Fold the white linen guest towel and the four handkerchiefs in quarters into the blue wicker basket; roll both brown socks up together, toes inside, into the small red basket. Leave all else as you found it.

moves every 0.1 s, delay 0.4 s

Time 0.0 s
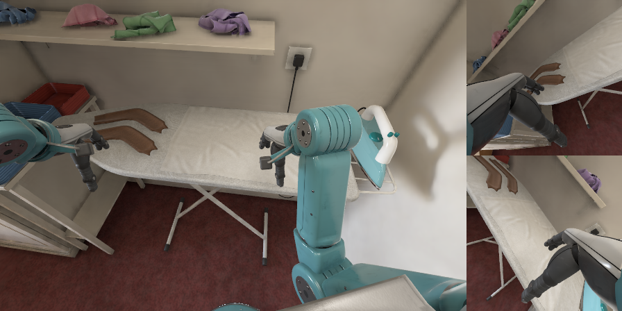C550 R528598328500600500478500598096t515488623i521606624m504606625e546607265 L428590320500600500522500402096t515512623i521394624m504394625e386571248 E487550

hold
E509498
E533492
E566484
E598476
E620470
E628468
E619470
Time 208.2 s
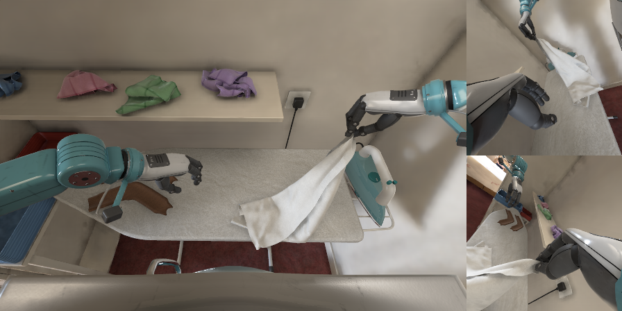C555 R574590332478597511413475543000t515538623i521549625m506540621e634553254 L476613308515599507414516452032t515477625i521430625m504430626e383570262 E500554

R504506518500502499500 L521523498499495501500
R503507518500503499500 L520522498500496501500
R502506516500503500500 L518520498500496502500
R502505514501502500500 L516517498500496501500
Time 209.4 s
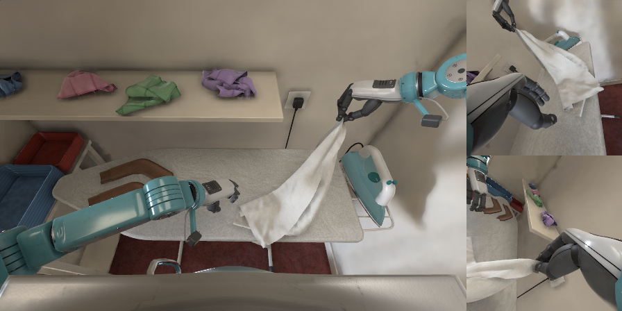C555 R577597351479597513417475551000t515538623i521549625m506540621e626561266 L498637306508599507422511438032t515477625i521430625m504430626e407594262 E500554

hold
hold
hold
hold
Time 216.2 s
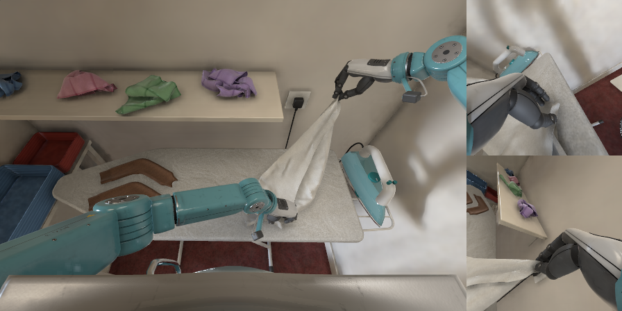C555 R579593370478596519428471563000t515538623i521549625m506540621e619562277 L542666304500600500402500482030t515476625i521430625m504431626e454594279 E500554

L500511500
L500510500
L500506500
hold
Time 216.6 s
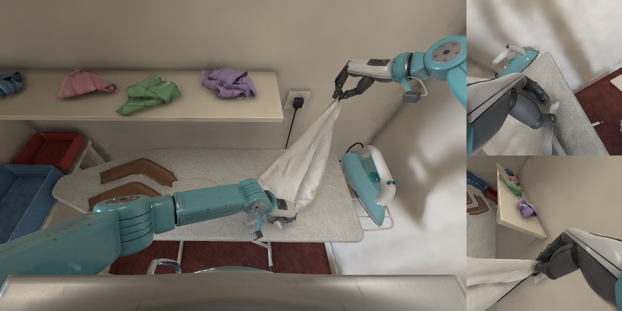C555 R579593370478596519428471563000t515538623i521549625m506540621e619562277 L541667304500600500402500482030t515476625i521430625m504431626e455594278 E500554

hold
Lm500499500
hold
L500502500
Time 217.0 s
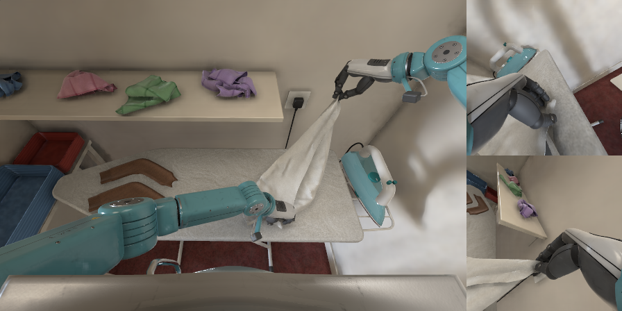C555 R579593370478596519428471563000t515538623i521549625m506540621e619562277 L541671304500600500402500482030t515476625i521430625m504431626e456594277 E500554

L500503500
Lm501499500
hold
Li500501500
L499503500
Lm500498501
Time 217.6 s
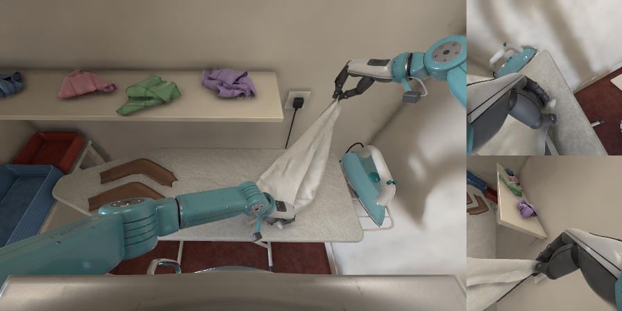C555 R579593370478596519428471563000t515538623i521549625m506540621e619562277 L541671305500600500402500482030t515476625i521430625m504431625e457594277 E500554

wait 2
Lt500495500i500503501m500502501
Lt500494500i500504500m500503501
Li500505500m500504501
L498503499t500495500i500507500m500505500
Lt500495500i500506500m500505500
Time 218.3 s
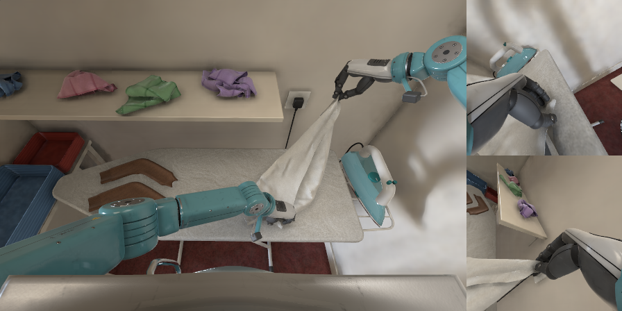C555 R579593370478596520428471563000t515538623i521549625m506540621e619562277 L541671305500600500402500482030t515476625i521431625m505431625e457594277 E500554

Lt500495500i500506500m500505500
L498504500t500495500i500507499m500505500
Lt500495500i500507499m500505500
Lt500495500i500507500m500505500
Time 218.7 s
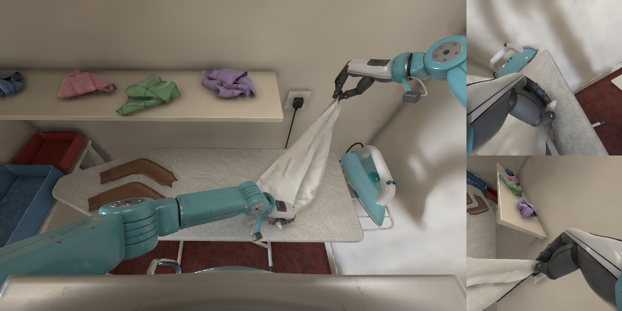C555 R579593370478596519428471563000t515538623i521549625m506540621e619562277 L542671305501600500402501482020t515470625i521435626m504434625e457594277 E500554

Lt500495500i500506500m500505500
Lt500494500i500506500m500505500
Lt500494500i500508499m500505500
Lt500493500m500505500
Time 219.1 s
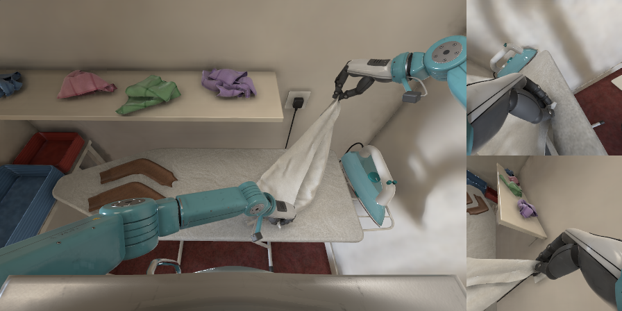C555 R579593370478596520428471563000t515538623i521549625m506540621e619562277 L542671305501600500402501482010t515465625i521441626m505439625e457594277 E500554

Li499505498m500501499
L496504499t501483493i498513495m500506497
Lt503469487i497522490m500512495
L497503500t504463482i496526487m500514494
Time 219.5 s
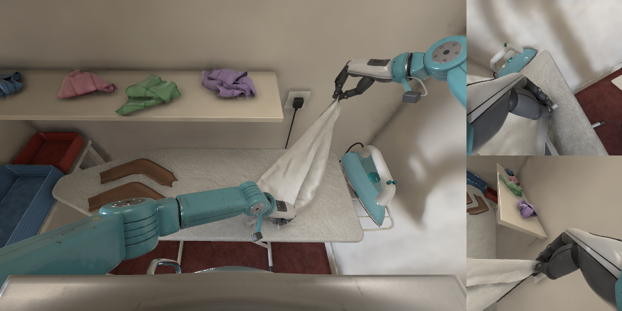C555 R579593370478596519428471563000t515538623i521549625m506540621e619562277 L542671305501600500402501482001t515461626i522446627m505444626e457594277 E500554

hold
L498504501
hold
hold
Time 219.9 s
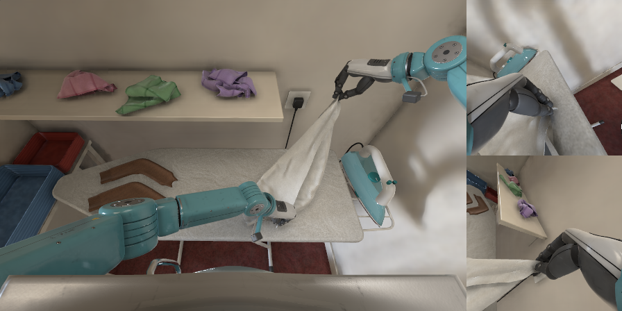C555 R579593370478596519428471563000t515538623i521549625m506540621e619562277 L542671304500600500402500482000t514460626i522449626m504446625e457594277 E500554

L498503501
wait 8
L499500501
L498499502
L497495502
L497491502
L498488502
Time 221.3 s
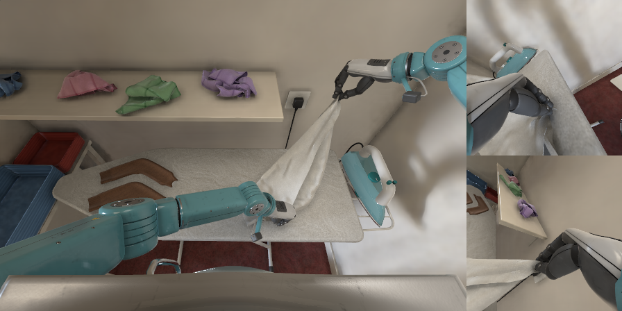C555 R579593370478596520428471563000t515538623i521549625m506540621e619562278 L542671304500600500402500482000t513459626i522451625m502448625e457594277 E500554

L498487503
L497486503
L497486503
L497488503
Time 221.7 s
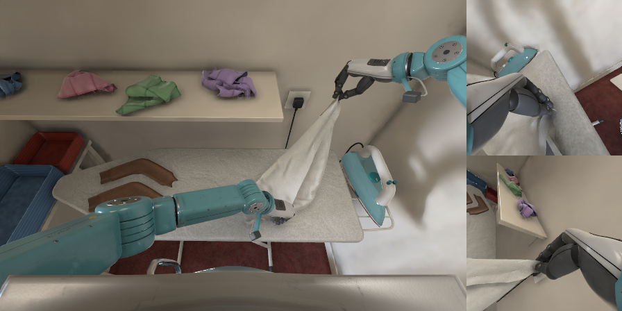C555 R579593370478596519428471563000t515538623i521549625m506540621e619562277 L540669305500600500402500482000t513459626i522451625m502449625e455594278 E500554

L498490502
L499492501
L499494501
hold
